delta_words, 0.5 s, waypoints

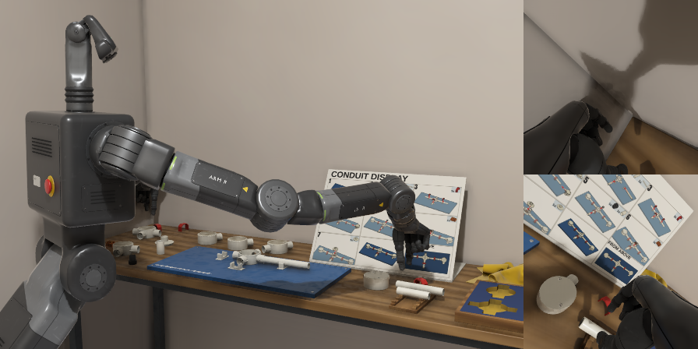R 357 455 1521, 2 100 1, 56 -2 83, 18, tips 15 23 124, 15 70 126, 7 43 74, -10 40 66, -21 39 59. L -425 467 2286, -2 100 4, 53 4 -85, 33, tips 15 -14 125, 15 -80 125, 6 -43 74, -10 -40 66, -22 -39 59. Base. Camera 540, 0 15 99, 100 1 0

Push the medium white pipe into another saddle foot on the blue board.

R down 57 away 1 tipaway 0 close 1t500499500i500500500m500500500r500500500l500500500 L right 0 open 1t500500500i500500500m500500499r500500500l500500500 B500500500
